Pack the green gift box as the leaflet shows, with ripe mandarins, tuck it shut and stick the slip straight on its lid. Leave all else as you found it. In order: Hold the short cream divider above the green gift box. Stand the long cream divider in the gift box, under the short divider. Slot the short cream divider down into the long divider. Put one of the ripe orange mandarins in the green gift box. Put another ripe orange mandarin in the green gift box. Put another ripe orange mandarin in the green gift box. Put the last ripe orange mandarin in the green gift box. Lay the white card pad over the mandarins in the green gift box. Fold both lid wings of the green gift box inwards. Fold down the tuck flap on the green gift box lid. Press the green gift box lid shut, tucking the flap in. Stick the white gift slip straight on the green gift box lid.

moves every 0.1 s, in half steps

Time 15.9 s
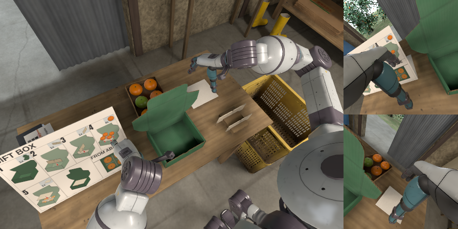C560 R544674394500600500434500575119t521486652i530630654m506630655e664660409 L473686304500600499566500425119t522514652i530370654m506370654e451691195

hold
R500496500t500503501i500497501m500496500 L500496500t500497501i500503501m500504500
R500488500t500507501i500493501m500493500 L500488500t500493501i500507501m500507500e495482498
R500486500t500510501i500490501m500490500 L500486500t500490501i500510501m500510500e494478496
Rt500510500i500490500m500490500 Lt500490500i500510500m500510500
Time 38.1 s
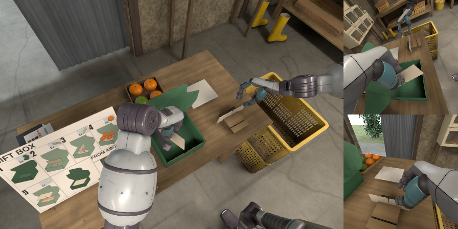C560 R597699385454586480452495588026t521535653i530581654m506581655e741609359 L508674326502600493435495424000t521450652i529434654m506430653e478662211

L454540485518536509500
L452538484517534503500
L453538483515532499500
L461530486512528496500
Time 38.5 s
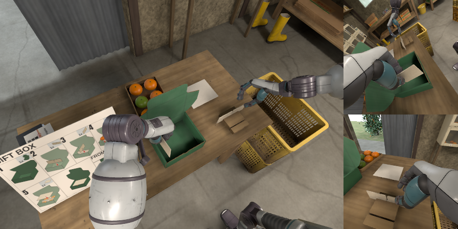C560 R598700385456587480452496587026t521535653i530581654m506581655e741610359 L498681323499600505419502441000t521450652i529434654m506430653e479663204

L472522490508522498500
L484510495504512498500t505483494
hold
hold
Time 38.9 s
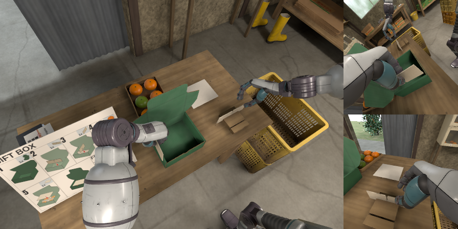C560 R598700385456587480452496587026t521535653i530581654m506581655e741610359 L494684322501600509413505450000t521450652i529434654m506430653e479663203

hold
hold
R494520496
R487540493
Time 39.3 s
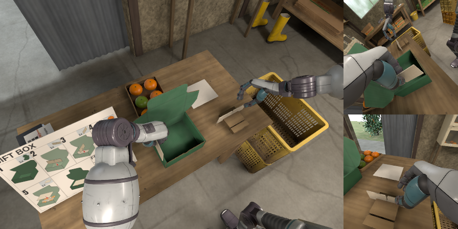C560 R598701385456587480452495587026t521535653i530581654m506581655e741611359 L495684322501600508414505450000t521450652i529434654m506430653e479662203

R487552491
R488548495
R491544496 L500500500
R490540494
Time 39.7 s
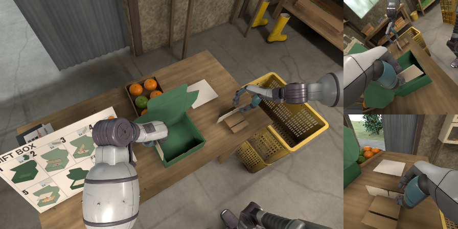C560 R595711383456587480452496587026t521535653i530581654m506581655e740625355 L495684322501600508414505450000t521450652i529434654m506430653e479663203

R494526496
hold
hold
Rt500503500i500499500m500498500
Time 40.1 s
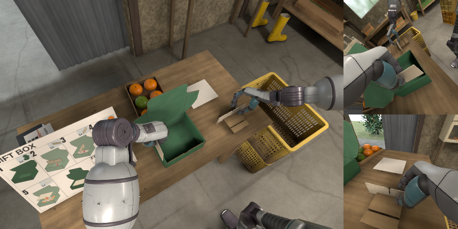C560 R595714383456587480452495587026t521535653i530581654m506581655e739629354 L495684322501600508414505450000t521450652i529434654m506430653e479663203

Rt500506500i500496500m500495500
Rm500495500
Rt500505500i500496500m500495500
Rt500504500i500496500m500495500
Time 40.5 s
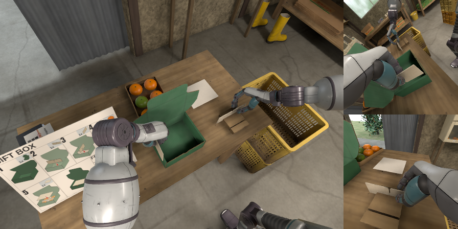C560 R595714383456587480452495587015t521541653i530577654m506576655e739629354 L495684322501600508414505450000t521450652i529434654m506430653e479663203

Rt500504500i500496500m500495500
Rt500504500i500496500m500495500
Rt500505500i500495500m500495500
Rt500499500i500495500m500494500
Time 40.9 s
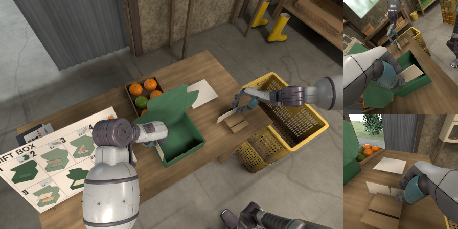C560 R595714383456587480452495587006t521544654i530571655m506569655e739629354 L495684322501600508414505450000t521450652i529434654m506430653e479663203

Ri500495500m500495500
Ri500495500
Rt501506499i500498499m500499499
R500498500t501512497i500496498m500498498
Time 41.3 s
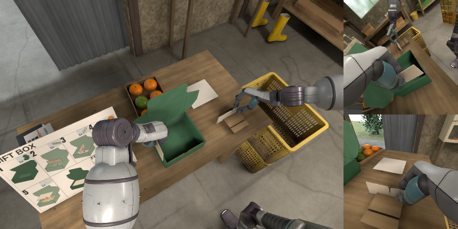C560 R595714383456587480452495587001t521544653i530566654m506565655e739629354 L495684322501600508414505450000t521450652i529434654m506430653e479663203

R500480500t501512497m500497498
R498456501t501512496i500495498m500496498
R489438497t501513496i499493497m500495498
R477434489t501514496i499492497
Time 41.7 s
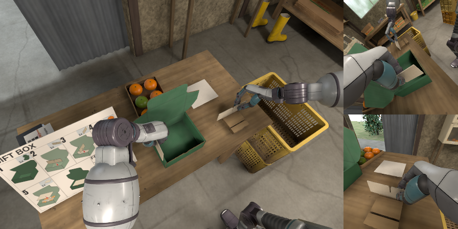C560 R594707383455587480452495587000t521547653i530566654m506565654e740624356 L495684322501600508414505450000t521450652i529434654m506430653e479663203

R450440476
R427446468
R411456458t502515494i500490496m501494497e446598508
R406462456t502517494i500489496e430606509
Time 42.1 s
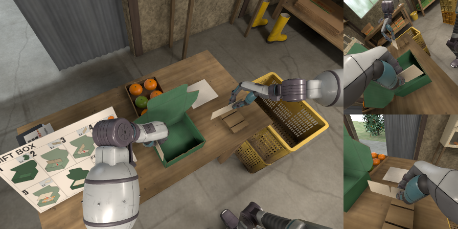C560 R582696377456587480452496588000t521547653i529566654m506565654e733634357 L495684322501600508414505450000t521450652i529434654m506430653e479663203

R404470453t502519493i500488495m501493497
R404472453
R405478450m500493496
R403480451
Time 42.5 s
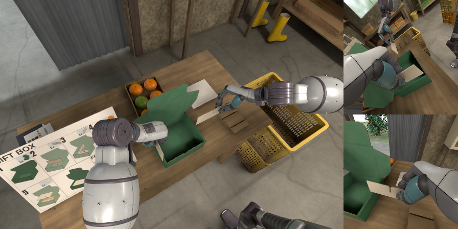C560 R562690367456587480452496587000t522547653i530565654m506565654e715656358 L495684322501600508414505450000t521450652i529434654m506430653e479663203

R403484451t501517494i499490496m500493497e384586501
R402490449t502519493i499489495e381576500
R402496449t501517494i499490496
R404500448t501513496i499493497m500495498
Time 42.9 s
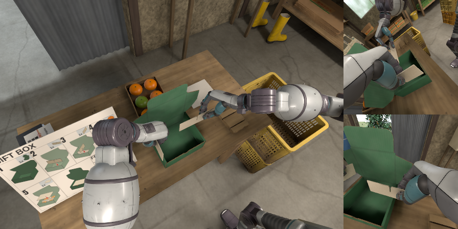C560 R543688357456587480452496587000t521547653i530566654m506565654e692673358 L495684322501600508414505450000t521450652i529434654m506430653e479663203

R408508448m500495497
R415516452e401546479
R436526463i500492497
R459528476 Lt506483494
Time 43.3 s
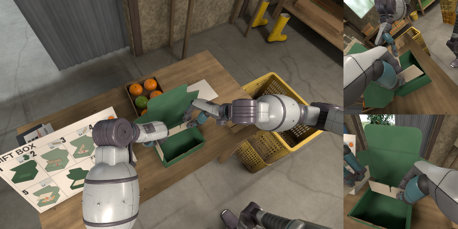C560 R526691348456587480452496587000t521547653i529566654m505564654e672683353 L494684322501600508414505450000t521450652i529434654m506430653e479663203

R482522487t501516494i500491496
Rt501514495i500492497
hold
hold
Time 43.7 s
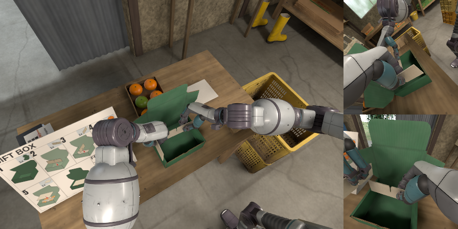C560 R524693346456587480452496587000t521547653i529566654m505565654e670684352 L495684322501600508414505450000t522450652i529434654m506430653e479663203

hold
R500518500504496503500
R500534500505492506500
R499550498506488508500t500514495i500491496
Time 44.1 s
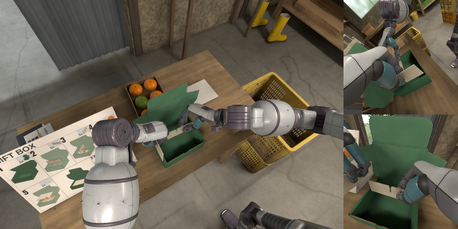C560 R523697346455587480450493586000t521547653i529566654m505565654e672685351 L494684322501600508414505450000t522450652i529434654m506430653e479663203

R497550499506490508500m501495498
R499558498505494504500e523504488
R500558500t500513496i500492497 L503502501
R501552502 L517506511503498501500
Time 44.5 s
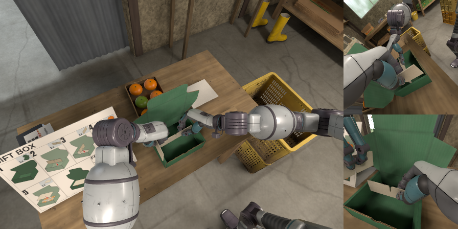C560 R523708346453586481446489583000t521547653i530566654m506565654e677686348 L495684322501600508414505450000t522450652i529434654m506430653e479663203

R500546500 L536510522504496500500
R500534500 L558516535509492500500
R502526499 L574522543513488500500
R502514499 L582530546515486499500
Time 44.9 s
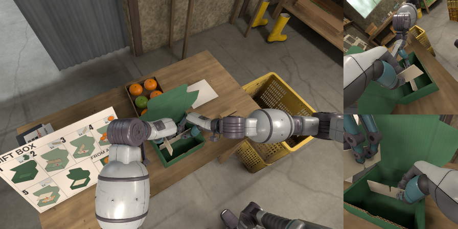C560 R523715346453586481446489583000t521547653i530566654m506565654e678687345 L505687329500599514416508446000t522450652i529434654m506430653e483668205

R500506500 L578536543517484498500
Rt500514495 L556538534515484499500
Rt501517494i499490496m500494497 L531538525511486499500
Rt501519493i499489495m500493496 L509524513
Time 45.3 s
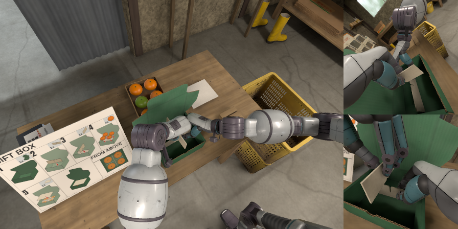C560 R523716346453586481446489583000t521547653i530566654m506565654e678688345 L516694336499597522422513438000t522450652i529434654m506430653e490676205

Rt501519493i499488495 L503512505
hold
Rm501493497
hold
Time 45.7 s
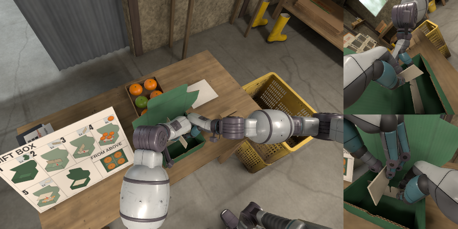C560 R523716346453586481446489583000t521548653i530566654m505565654e678688345 L517696337499597523423514438000t522450652i529434654m506430653e491677204

L499508503500502500500
L497520504497504499500
L498530505497506499500
L499528503497506499500
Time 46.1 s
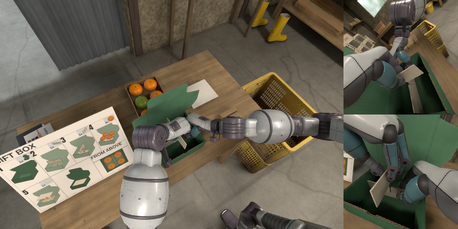C560 R523716346453586481446489583000t521548653i530566654m505565654e679688345 L517700338500598522421514440000t522450652i529434654m506430653e491677205

L501524502
L500520500
L500520500
L498522501
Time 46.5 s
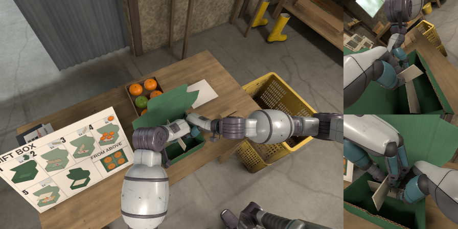C560 R523716346453586481446489583000t521548653i530566654m505565654e678688345 L517704338501598522421514441000t522450652i529434654m506430653e492678205

L498522501
L500526500
L500524500
hold
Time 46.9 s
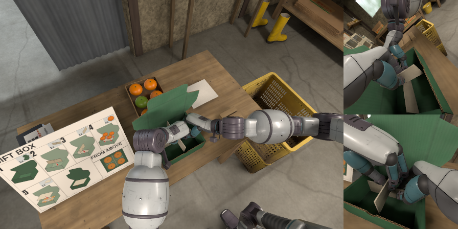C560 R523716346453586481446489583000t521548653i530566654m505565654e678688345 L517707338501598522421514441000t522450652i529434654m506430652e493679205

hold
hold
L500500500
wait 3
Lt505486496i500512495
Lt502494498i500505498m500502499
Lt500500499i499500500m500499500
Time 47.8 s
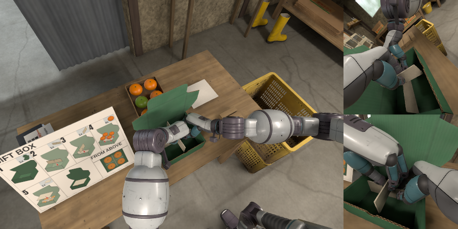C560 R523716346453586481446489583000t521548653i530566654m505565654e678688345 L517707338500598522421514441000t522451653i530433654m506430652e493679205

Lt500501500i500499500
Li500499500m500499500
Lt501500500m500499500
Rt500519493 Lt501502500i500498500m500498500
Lt500504500i500496500m500496500
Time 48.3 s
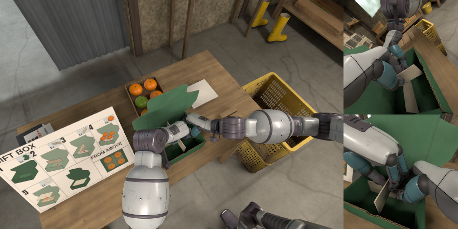C560 R523716346453586481446489583000t521548653i530566654m505565654e678688345 L517707338500598522421514441003t522453653i529431655m506428653e493679205

Lm500498500
Lt500503500i500496500m500498501
Lt500503500i500497500
hold
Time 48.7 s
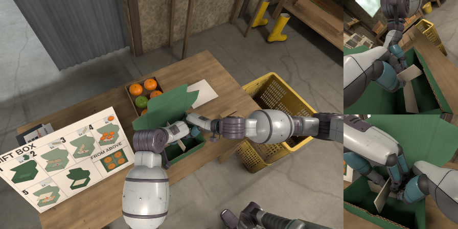C560 R523716346453586481446489583000t521548653i530566654m505565654e678688345 L517707338500598522421514441012t522457653i529426654m506425653e493679205

Lm500500501
L500488500
L500472500
L498458501498500501500
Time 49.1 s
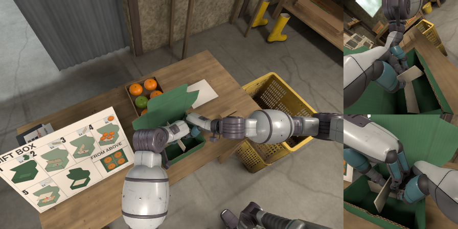C560 R523716346453586481446489583000t521548653i530566654m505565654e678688345 L517705338500598522421514441013t522459653i529425655m506424654e493678205

L498456501t500501501
L494468501492504502500
L490484498481508503500
L487496500474510502500
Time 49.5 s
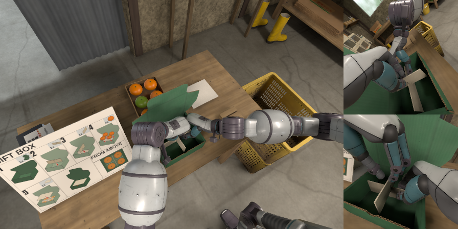C560 R523716346453586481446489583000t521548653i530566654m505565654e678688345 L516699337499599516419509442014t521460654i529425655m506425654e489675209

L487498500472510503500
L488502499477508503500
L492504497483506502500
L495512498491504500500
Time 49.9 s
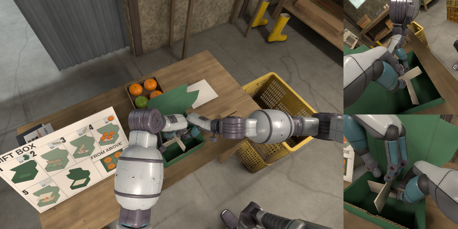C560 R523716346453586481446489583000t521548653i530566654m505565654e678688345 L513699336498600500416499446014t521460654i529425655m506425654e486671218

L499518498
L500524500
L500530500m499499501
L500530500i501499500m499498501
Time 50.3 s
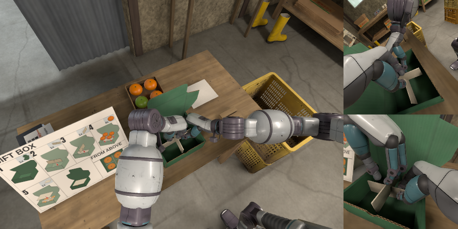C560 R523716346453586481446489583000t521548653i530566654m505565654e678688345 L513702336499600499415498447013t521460654i529426654m506426654e486672218

L500530500
L500530500
L498530501i500499501m500497502
L498524501
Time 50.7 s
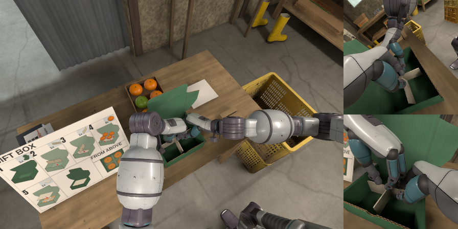C560 R523716346453586481446489583000t521548653i530566654m505565654e678688345 L513707336499600499415498447014t521460654i530425654m506426654e488673217

Lm500497502
Li500499500
L500508500498500501500
hold
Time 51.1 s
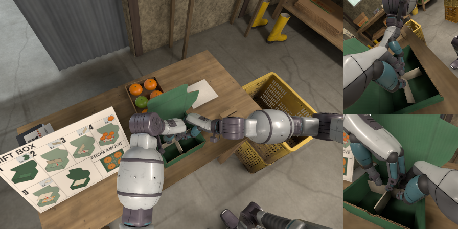C560 R523716346453586481446489583000t521548653i530566654m505565654e678688345 L513708336498600499415498447014t521459654i530424655m506425655e488673217

Lm500497501
hold
L500512500i499500500
L500514500t500500499
hold
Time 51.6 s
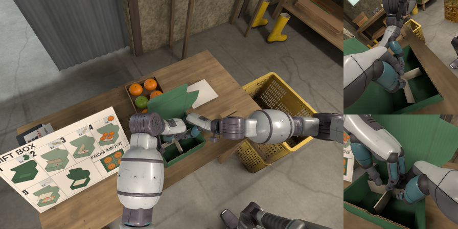C560 R523716346453586481446489583000t521548653i530566654m505565654e678688345 L513708336498600499415498447014t522459653i529424655m506424655e488673218

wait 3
Lt500500501i500501500
hold
hold
Rt499518493i500489495 Li501501499
Rt499509497i500495498m501496498
Rt500499500i499500500m500499500
Ri499500500m500501500
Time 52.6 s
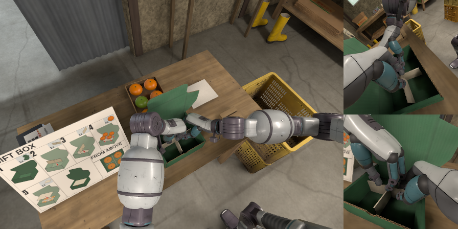C560 R523716346453586481446488583000t521546653i529567654m506565654e678688345 L513708336498600498415497447014t521459653i530424654m506424655e488673218

R498502501i500501500 Lt499501500m500498501
Rt500499500m500501500 Li500502500
Ri500501500m500502500
Rt500495500i500505500m500506500 Li499502500
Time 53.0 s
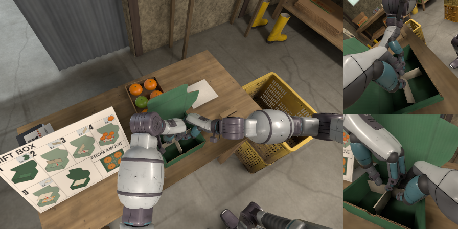C560 R523716346453586481446489583003t521545653i530569654m506568654e678688345 L513708336498600498415497447014t521459653i530425655m506425654e488673218

Rt500494500i500508500m500509500
Rt500496500i500506500m500506500
Rt500499500i500502501m500503500 Lt500501501
hold
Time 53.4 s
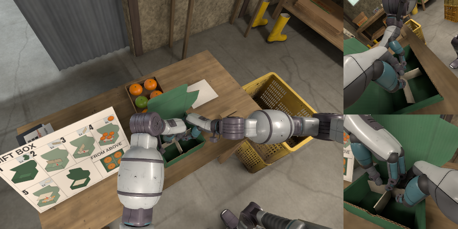C560 R523716346453586481446489583015t521540653i530575655m506575654e678688345 L513708336498600498415497447014t521459653i530425655m506425655e488673218

Lt501501501
R505490504 L500500500
R514470506 L501478502
R523450511 L500452500502496499500
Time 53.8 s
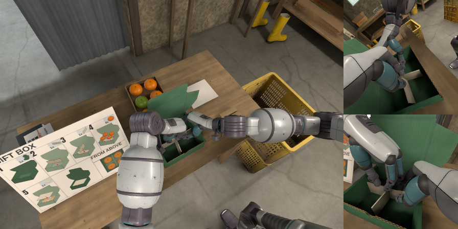C560 R525712347453586481446489583014t521540653i530575655m506575654e679687346 L513705336498600498415497447015t521460654i529426654m506423655e487673218

R528440510 L499430498502492499500i501500500m500501500
R534434514500496491500e512460546 L495432489502482499500t500499499i500499500m500502499
R538428517501494479500e496446567 L486440485502470499500i500499500
R546424524502492468500 L478452480501462497500
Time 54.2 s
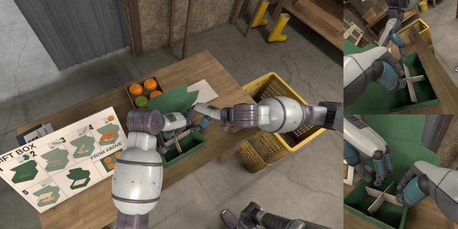C560 R532698350460590481443492582014t521541653i530575655m506575654e682680354 L511692334498600499425498434014t522459653i530425654m506424655e484670215

R557424525503492462500 L477462478501460497500
R568424524506492459500 L476470474502460499500
R575426520509494460500 L477472473502460499500
R578432516509496460500 L476474470502460499500
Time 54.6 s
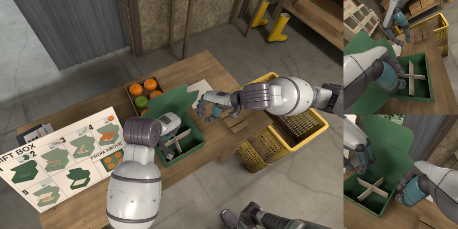C560 R547684354485598484440503580014t521541653i530575655m506575654e679667367 L507686329499600500446499416014t522459653i530425654m506425655e483669205

R578438512509498461500 L475476468502460499500
R568448506510500466500e481452541 L469476466500460500500
R555460503509500473500 L465478462500460500500
R534476501506500481500 L463478458500462500500
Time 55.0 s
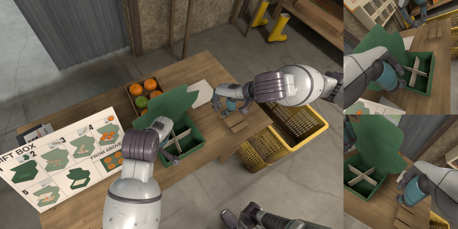C560 R560674356504599490441510580014t521541653i530575655m506575654e677658375 L500681322499600500471500404014t522459653i530425654m506425655e483667195

R516492501 L458478454500462500500
L455476451500460500500
R500500500 L450476447500460500500
L445476441500460500500
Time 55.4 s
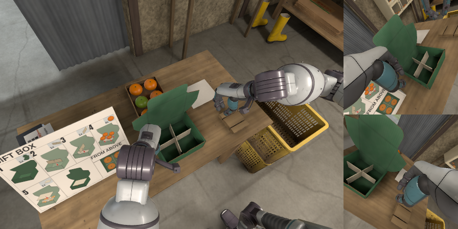C560 R561673356507599491441511580014t521541653i530575655m506575654e676657376 L491676312500600500498500400014t522459653i530425654m506425655e483663183

L440476436499460498500
L437474433499460498500
L436474432500462500500e505468430
L441474438498468501500
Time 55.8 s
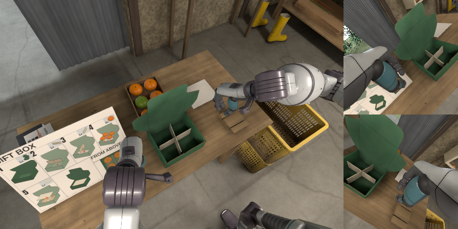C560 R561673356507599491441511580014t521541653i530575655m506575654e676657376 L478670299500600501525501403014t522459653i530425654m506425655e483657168

L451480449498474501500
L468486469498484501500
L486496487
hold
